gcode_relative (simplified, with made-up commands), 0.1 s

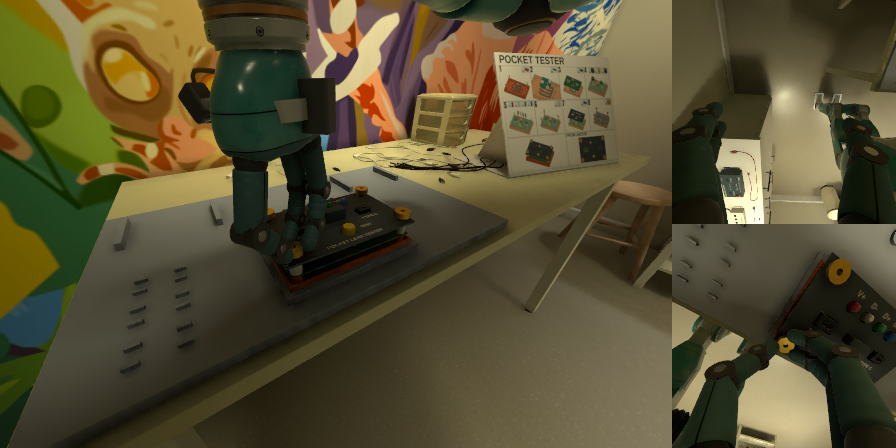R 355 -106 75, 2 -3 -100, 59 -81 3, 8, tips 0 -14 145, 12 12 147, -12 12 146. L 338 506 386, 0 0 -100, 0 -100 0, 126, tips 0 75 145, 12 -74 147, -12 -74 147. Base. Head -31 31. Camera 174 -47 206, 73 -44 -51, -52 -86 0

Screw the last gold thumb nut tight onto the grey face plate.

T1 G91 G1 X0.8 Y0.1 Z0.0 A-0.1 B-0.2 C-12.3 S0.0
